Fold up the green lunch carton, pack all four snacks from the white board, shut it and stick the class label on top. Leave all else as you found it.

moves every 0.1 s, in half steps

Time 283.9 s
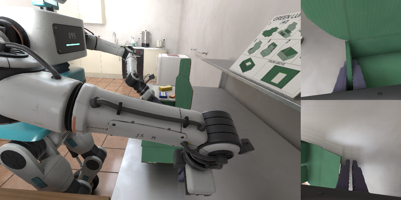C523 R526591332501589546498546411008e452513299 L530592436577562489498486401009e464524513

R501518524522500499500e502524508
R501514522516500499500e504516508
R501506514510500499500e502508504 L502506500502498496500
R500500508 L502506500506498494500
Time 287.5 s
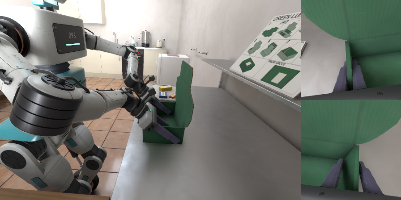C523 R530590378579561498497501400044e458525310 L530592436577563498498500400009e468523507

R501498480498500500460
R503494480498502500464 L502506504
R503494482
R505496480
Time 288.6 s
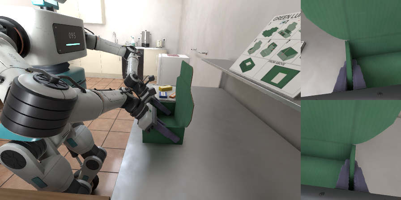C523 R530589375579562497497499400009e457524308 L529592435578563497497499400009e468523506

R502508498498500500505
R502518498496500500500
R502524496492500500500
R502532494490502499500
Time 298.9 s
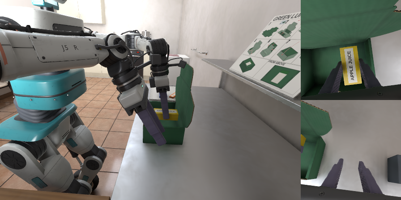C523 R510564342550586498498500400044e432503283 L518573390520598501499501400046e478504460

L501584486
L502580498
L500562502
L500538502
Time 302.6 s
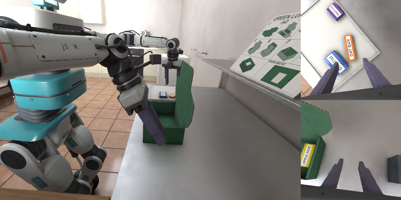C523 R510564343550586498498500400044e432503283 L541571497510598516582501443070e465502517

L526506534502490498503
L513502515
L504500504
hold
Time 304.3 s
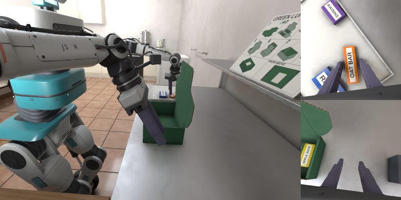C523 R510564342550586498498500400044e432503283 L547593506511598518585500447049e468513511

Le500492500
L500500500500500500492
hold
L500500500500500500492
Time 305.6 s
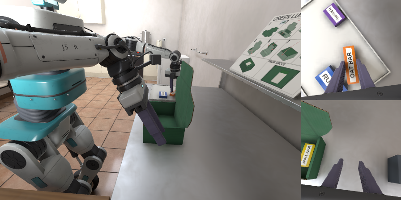C523 R510564342550586498498500400044e432503283 L547587505512598518584500446031e467509513

L480444469500516502500
L469454456500526500500
L461464446500532500500
L457468441498534502500e485480523
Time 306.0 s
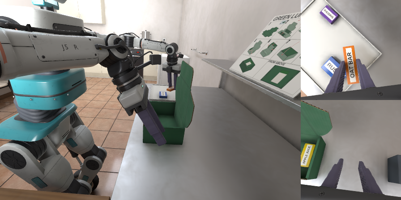C523 R510564343550586499498500400044e432503283 L541576496515598516573500432031e463505519

L458472437498534502500
R500500500 L458474435500536502500
L462478434500536502500
L464484432500536502500
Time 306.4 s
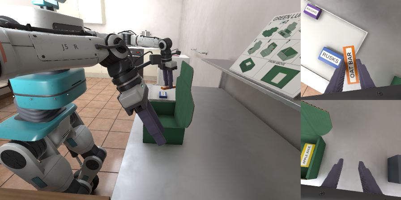C523 R510564343550586498498500400044e432503283 L531571482518598511552500414031e461502522

L470490428500534502500
Re500498500 L474496424500534500500e511492485
L477500422498536500500
L477500422498536502500
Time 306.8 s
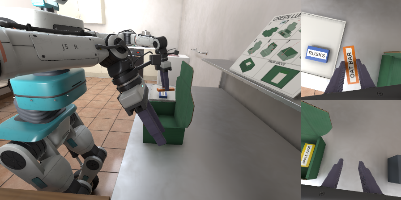C523 R510564342550586498498500400044e432502283 L526570468520598507530500405031e463501519

L477498422500534502500
L479502421500532500500
L483502417500526500500
L487502411498518500500e531498448
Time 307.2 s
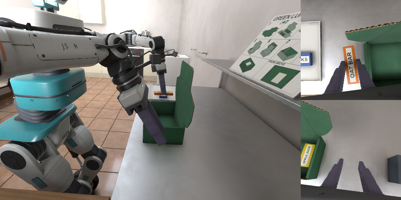C523 R510564343550586498498500400044e432502283 L521569448521598501503500400031e468501512

Re500500500 L494504405498510500500e534496436
L498512406e532500430
L499530422
L499548444
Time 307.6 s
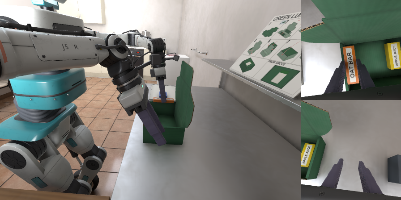C523 R510564342550587498498500400044e432502283 L520573428520598500499500400031e475502497

L500570470
L501582488
L500576498
L500558500
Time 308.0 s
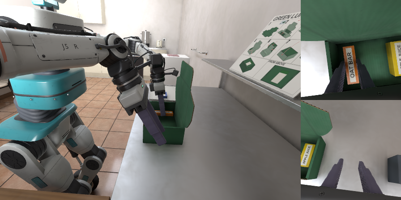C523 R510564343550586498498500400044e432502283 L519587424520598500499500400031e476511492

L498534500
L498518502500500500511
hold
hold
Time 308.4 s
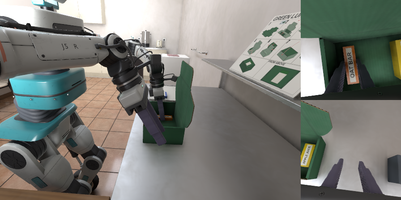C523 R510564343550586498498500400044e432502283 L519594424521598499499499400031e476514492

hold
hold
hold
L500484500
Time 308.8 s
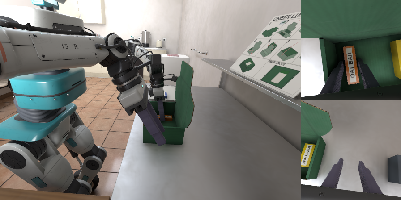C523 R510564343550586498498500400044e432502283 L519594424521598499499500400042e476514492

L502464500e502476504
L502436498e504460502
L498418500
L500412506502504500500
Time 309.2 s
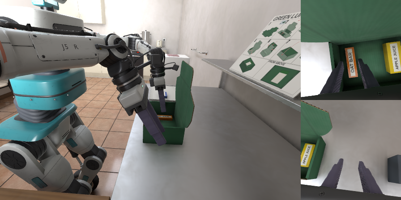C523 R510564342550586498498500400044e432503283 L519579424521598499499500400042e476506493

L501418516502508500500
L502442532500518500500
L503468546500526502500
L505486558500532502500
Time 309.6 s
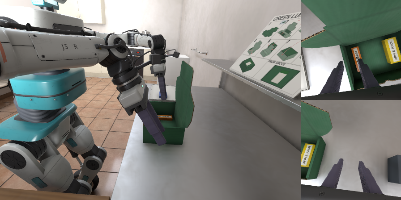C523 R510564343550586499498500400044e432503283 L520568432521598496483500401042e474501501

L504494564500534500500
L504498566500536500500e468498560
L504498568500536500500e467496556
L506500566500536500500
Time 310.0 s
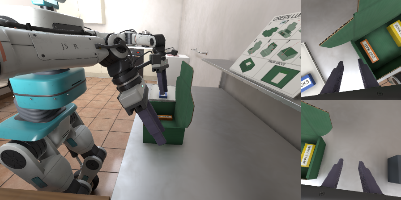C523 R510564343550586499498500400044e432502283 L521567447519598491457500410042e467501514

L508500567500536500500
L510500567500536500500
L512502567502536500500
L512502567502536500500
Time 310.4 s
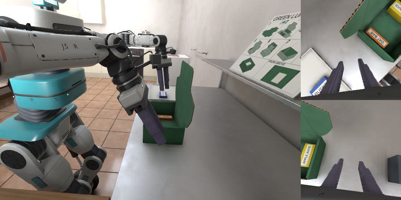C523 R510564343550586499498500400044e432502283 L523567462516598486433500425042e460502523

L510502567500536500512
L508502567500536500500
L508504567502538500524
L506506566502538500500e485496517
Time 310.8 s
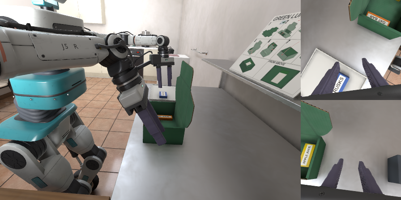C523 R510564343550586499498500400044e432502283 L525568477511598482415500447066e455504528

L502508566500536500513
L502508566500536500500
L502510566502536500512
L502510566502536498500
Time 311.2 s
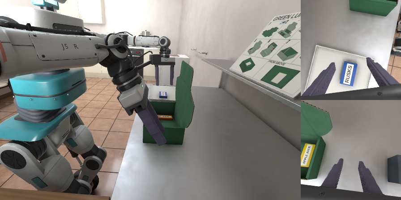C523 R510564343550586498498500400044e432502283 L526570491505598480404499472090e452504531

L502510566500536498505
L502508564500534500500
L501508558500532500500
L500508542502524500500
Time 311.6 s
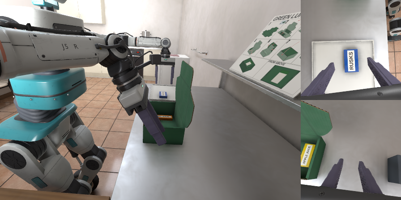C523 R510564343550586498498500400044e432502283 L526571504501598478400500495095e451505531

L500504528502516500500
L501502514
hold
hold
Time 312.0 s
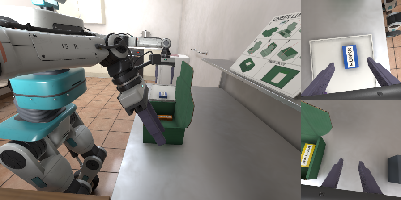C523 R510564343550586498498500400044e432502283 L526572508499598479400499502095e452506531

hold
L502514496500502498492
L502534492
L501556488500502500500e506514494
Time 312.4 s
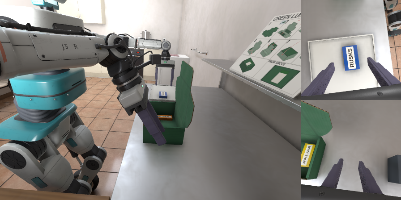C523 R510564343550586498498500400044e432502283 L526577506500598479400500503094e452507531

L501570486500502500500e506518492
L501568486500502498492
L499556488
L500536492500500500493
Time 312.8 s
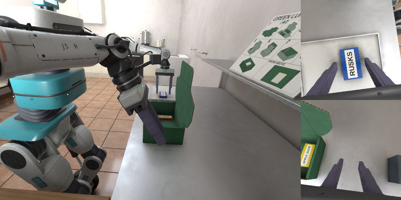C523 R510564343550586498498500400044e432502283 L526591503499598479400500505072e453512529

L500520496
L500508498
L500502500
hold
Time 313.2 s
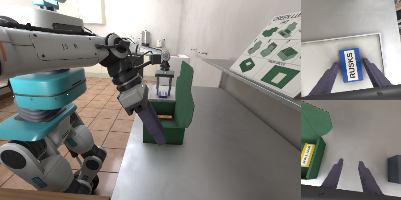C523 R510564343550586498498500400044e432502283 L526593503499598479400500504072e454513528

L500500500502500498492
hold
L500500500500500500492
hold
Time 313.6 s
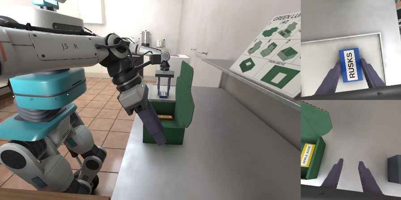C523 R510564343550586498498500400044e432502283 L526593503500598480400501504056e453513529

L500500500500500500492
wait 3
L500500500500500500492
hold
hold
L500486500
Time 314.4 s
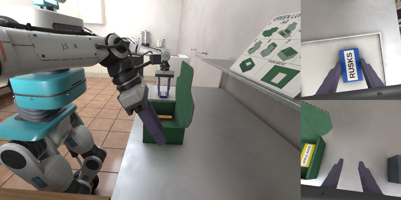C523 R510564343550586498498500400044e432502283 L526593503500598480400501504054e453513529

L500472500
L500452496500496500500
L501442488500490502500
L499448478500482502500
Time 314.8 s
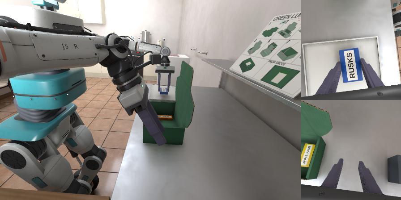C523 R510564343550586498498500400044e432502283 L526583502501598480400501501054e453509530

L500460468498474500500
L500470462498468500500e496484506
L500476460500464500500e498482504
L500478458500464500500
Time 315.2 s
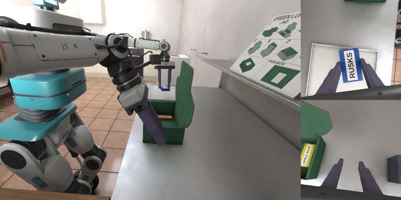C523 R510564343550586498498500400044e432503283 L526577495505598480402501481054e452506531

L500480458498464502500
L500480458498464500500
L500480458500464500500
L498482458500464500500
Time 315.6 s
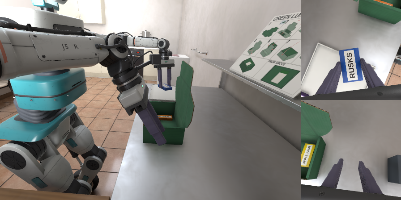C523 R510564343550586498498500400044e432503283 L527571485511598483413501451054e452504531

L497486456500464502500
L495490456500462500500
L493494455500462500500
L491498455498464500500
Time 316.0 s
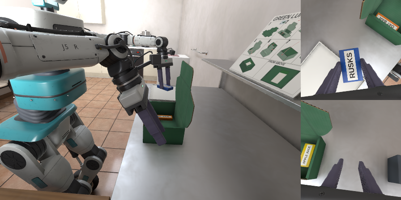C523 R510564343550586498498500400044e432503283 L525569475515598487430501428054e454503529

L491500453498464502500
L491500453500464502500
L491500453500464500500
L491500455500464500500e519490479
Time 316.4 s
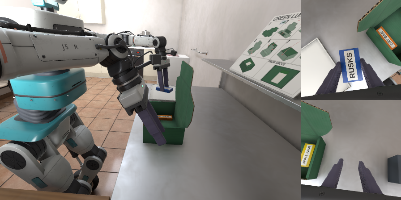C523 R510564342550586498498500400044e432503283 L523569465518598491453501412054e458503525

L491500455500464500500
L491500453500462500500
L489502453500462500500
L491500449498466500500
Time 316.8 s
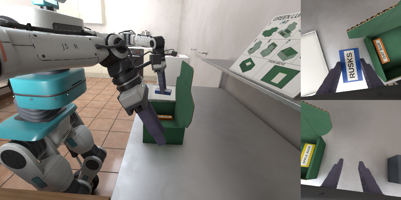C523 R510564343550586498498500400044e432502283 L521569455520598497480501402054e464502518

L493498446498470500500
L494500432500478500500
L495502416500486500500e538492430
L496502404
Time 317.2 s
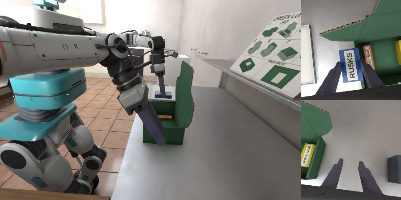C523 R510564343550586498498499400044e432502283 L520570439520598500497501400054e471501506

L498502398
L498504394
L500506398
L499522414
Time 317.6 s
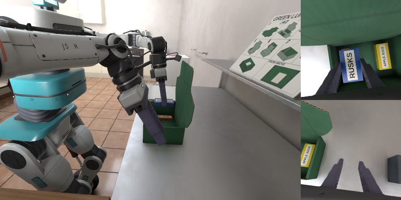C523 R510564343550586498498499400044e432502283 L519570419520598500498501400054e478502486

L498544436
L500570464e502532466
L501584486e499538484
L500578496e498536492
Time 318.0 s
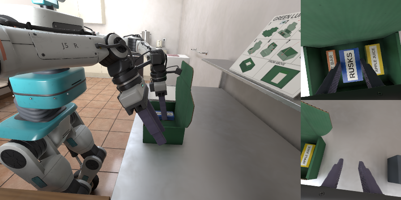C523 R510563343550586498498500400044e432502283 L519584407520598500498501400054e479509477

L500562500
L500538502
L500518502500498500511
L500506500
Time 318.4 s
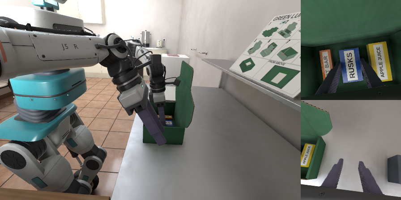C523 R510564343550586498498500400044e432503283 L519594407520598500498500400054e478514476

hold
hold
hold
hold
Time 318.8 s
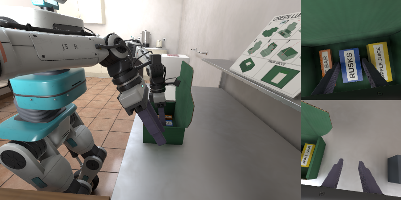C523 R510564343550586498498500400044e432503283 L519594407520598500498500400065e478514476

hold
hold
L500486502
L500466500
L500438500
